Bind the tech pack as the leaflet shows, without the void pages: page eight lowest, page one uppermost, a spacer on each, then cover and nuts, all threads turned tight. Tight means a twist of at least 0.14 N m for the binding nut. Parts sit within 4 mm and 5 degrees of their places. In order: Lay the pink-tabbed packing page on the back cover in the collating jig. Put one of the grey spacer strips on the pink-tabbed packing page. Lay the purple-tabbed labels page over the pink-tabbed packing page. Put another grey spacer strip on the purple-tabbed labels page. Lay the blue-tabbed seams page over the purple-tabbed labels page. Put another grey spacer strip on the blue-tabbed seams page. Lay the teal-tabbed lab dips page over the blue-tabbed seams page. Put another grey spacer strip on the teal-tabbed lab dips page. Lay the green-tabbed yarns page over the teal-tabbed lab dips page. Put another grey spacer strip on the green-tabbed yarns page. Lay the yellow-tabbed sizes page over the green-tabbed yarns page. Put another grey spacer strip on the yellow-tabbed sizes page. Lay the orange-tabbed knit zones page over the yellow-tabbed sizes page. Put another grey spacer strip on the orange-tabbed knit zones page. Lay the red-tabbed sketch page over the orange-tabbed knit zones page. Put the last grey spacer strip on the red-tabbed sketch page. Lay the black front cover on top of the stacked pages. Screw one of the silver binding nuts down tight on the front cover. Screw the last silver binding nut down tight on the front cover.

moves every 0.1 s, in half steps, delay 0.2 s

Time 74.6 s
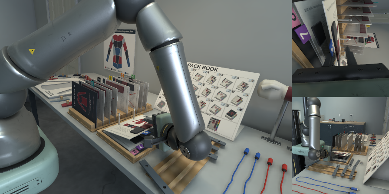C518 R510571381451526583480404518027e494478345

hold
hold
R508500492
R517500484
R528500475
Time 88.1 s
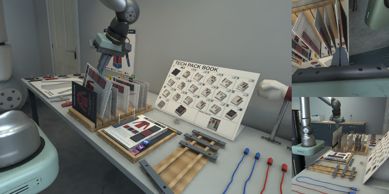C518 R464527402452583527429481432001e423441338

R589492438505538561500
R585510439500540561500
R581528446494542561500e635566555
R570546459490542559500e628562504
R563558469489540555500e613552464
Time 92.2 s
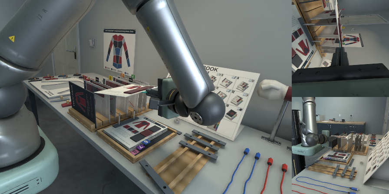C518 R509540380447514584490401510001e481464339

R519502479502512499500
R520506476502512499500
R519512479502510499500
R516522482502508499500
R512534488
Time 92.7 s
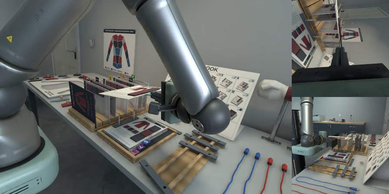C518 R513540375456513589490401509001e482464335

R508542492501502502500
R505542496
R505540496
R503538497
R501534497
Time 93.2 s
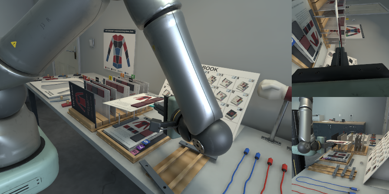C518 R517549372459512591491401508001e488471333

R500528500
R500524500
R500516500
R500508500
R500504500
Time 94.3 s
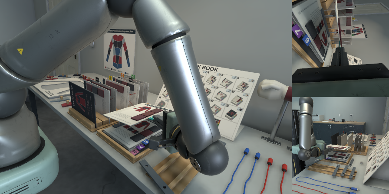C518 R517560371459512591491401509001e493477332

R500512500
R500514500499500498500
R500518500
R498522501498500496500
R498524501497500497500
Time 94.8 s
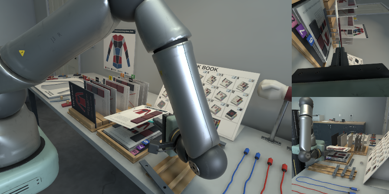C518 R517563371459512591490401509001e495479332

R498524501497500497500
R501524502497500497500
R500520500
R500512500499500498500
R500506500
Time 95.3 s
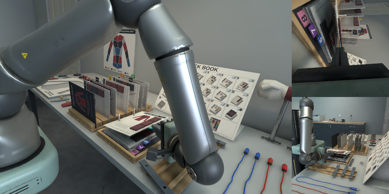C518 R517569372460516590487401511001e497482332

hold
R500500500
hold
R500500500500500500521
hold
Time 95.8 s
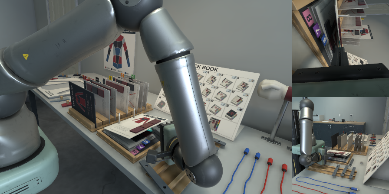C518 R517571372460516590487402512001e498483332

hold
hold
R500500500500500500522
hold
hold
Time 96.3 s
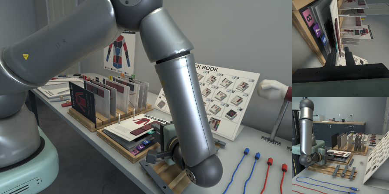C518 R517571372460516590486402512036e498483332

hold
R500498500500500500518
hold
R500500500
hold
hold
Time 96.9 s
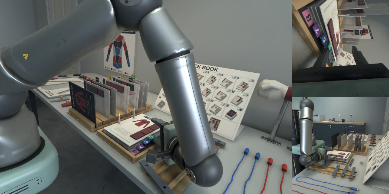C518 R517571372460516590487402512062e498483332

hold
R505500496
R509500492
R515498485
R522494480
R528484475
R532476473498502501490e497496497
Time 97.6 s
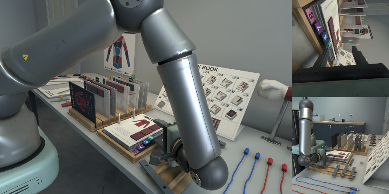C518 R519570369460517590486402512062e498484331

R536480478484512503500
R542492486467522505490
R545502494453530507500
R548512499444534507490
R549516503440538508500
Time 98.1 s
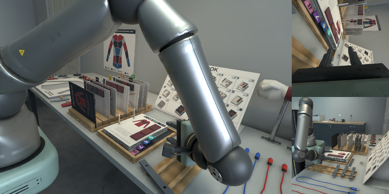C518 R530567363469531590492405530042e495480332

R549518503439540509500
R545522503439538509500
R545522503438538507500
R543522503438538507500
R538522503438538507500
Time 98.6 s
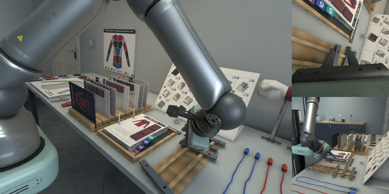C518 R542572364493576565519437575032e484467346

R536520502439538509500e478516601
R529518501440538508500
R522514501447532508500
R517510499457524506500
R510506498475514502500
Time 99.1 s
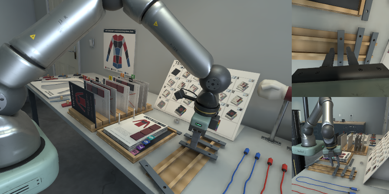C518 R552577364501599515552486584032e478469371

hold
hold
hold
hold
hold
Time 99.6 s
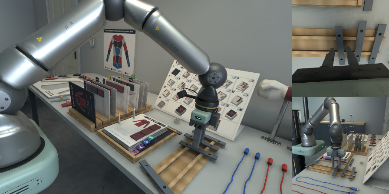C518 R554578364500600500559500581032e477474381

R501518502
R501532502
R500528500
R498516501
hold
R500502500
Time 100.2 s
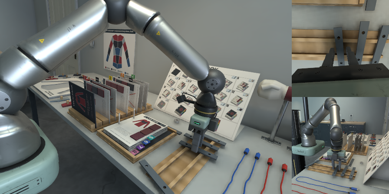C518 R554582364500600500559500581032e479477382

R499500498500500500468
hold
hold
hold
hold
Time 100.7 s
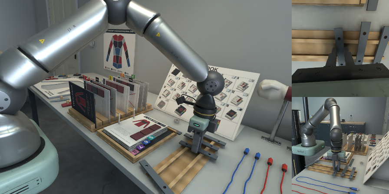C518 R554583364500600500559500581019e479477382

hold
R502486499
R496472502500496500500
R473466514503480501500
R446466527503460501500
R423466538503444501500
R406468545503436503500
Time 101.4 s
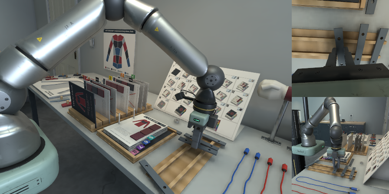C518 R551579365500600501554499584019e476473381

R394470552503430503500e420438480
R388474554503428501500e415442474
R385476556503428501500e417446464
R386478553503428501500e423454457
R390482552503428501500e434462457
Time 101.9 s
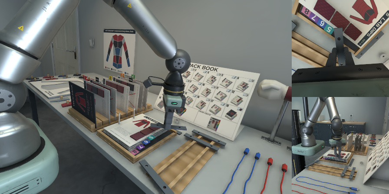C518 R525570378498600503495497600019e455456375

R401484547503432501500e445470458
R417488540504440500500e456478464
R435492530503452501500
R464494518501474502500
hold
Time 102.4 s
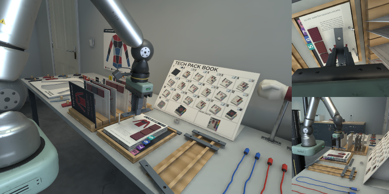C518 R497565391496600504435494576019e437446363

R500500500
R500500500500500500500
hold
R494502507503500501500
R486502513504500500500
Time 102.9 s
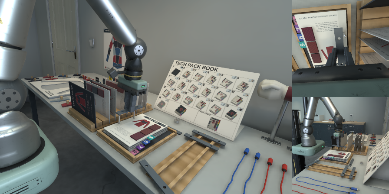C518 R492565394495600504427494568019e435445361

R484502513
R487504510
R494506507
R499508503501500502500
R500512500
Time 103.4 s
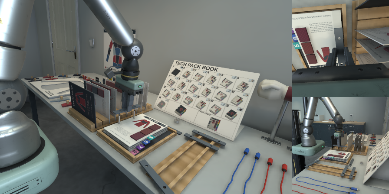C518 R489566396495600506427492567019e435445361

R500516500
R500524500
R500532500
R500536500
R500538500
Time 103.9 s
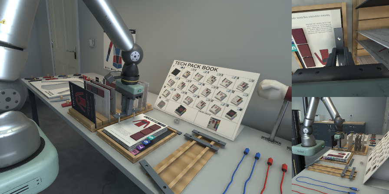C518 R489570397494600506427492567019e437446364

R500530500
R500518500
R500508500
hold
R500500500
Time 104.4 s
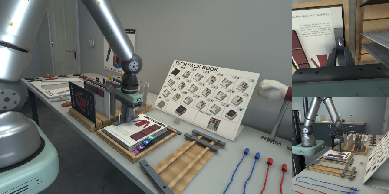C518 R489578397494600506427492567019e441449370

hold
R500500500500500500510
R500500500500500500506
hold
hold
hold
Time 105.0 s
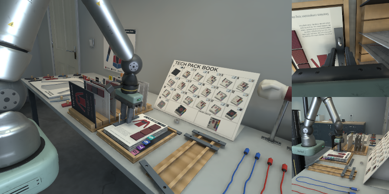C518 R489578397494600506427492567025e441449370

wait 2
R501482497
R503458497
R503432497
R504414498500496500497
R503408512503484501500
R505408531507468501496
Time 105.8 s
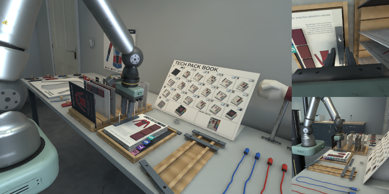C518 R490569396495600506427492567025e437446364

R504414550509454501500
R502422565509444501500
R501436582512436502500
R502448595513432501500
R502466606513430501500
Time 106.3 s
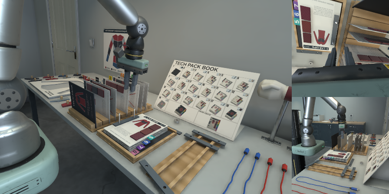C518 R491545406492599510409488539021e431443354

R501480613513428499497
R500494616514430498500
R499502614514432498500e532534573
R502508606514436498500
R501512600513442499500
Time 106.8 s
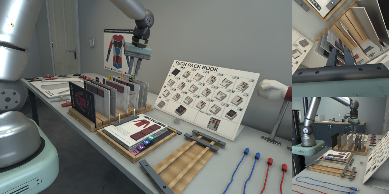C518 R491536435483598514405488472018e438448369

R500514581512452497500
R501514563510464498500
R500508535506480499500
hold
hold
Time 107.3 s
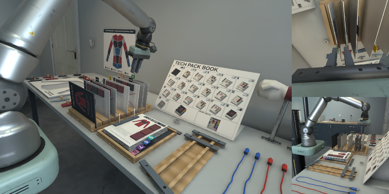C518 R491539459478597514431494428018e447458385

hold
R500516500
R499534498
R499550498
R498556496
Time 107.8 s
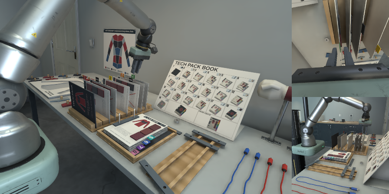C518 R491541461478596514432495426018e448459386

R498554496
R499544498500500500497
R497528499501500497500
R497516497503500497500
R497506497
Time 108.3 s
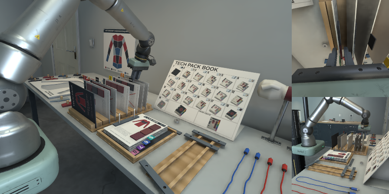C518 R491554460477596514432495426015e450462389

hold
hold
R500500500500500500485
hold
hold
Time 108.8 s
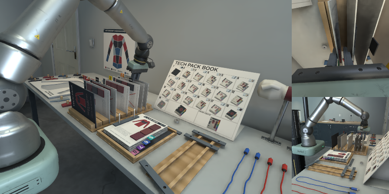C518 R490556459479597515432497426015e449461388

hold
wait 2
R500484500
R501464502
R503438501e484486489
R506422499500502500500
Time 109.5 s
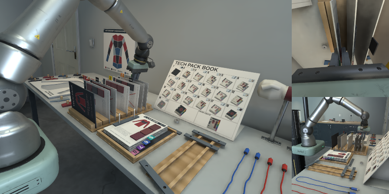C518 R490555459479596515432497426007e449461388

R520426487503512501500
R542442471506522504500
R559460455508532509500
R570470444508540514500
R574482433506546519500
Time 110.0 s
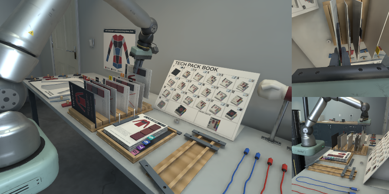C518 R495538456479596519426498433006e447457382

R572492425506550524500
R566500415506550530500
R556504408505550537500
R544512405502550545500e543512477
R531518404502546551500e548518479
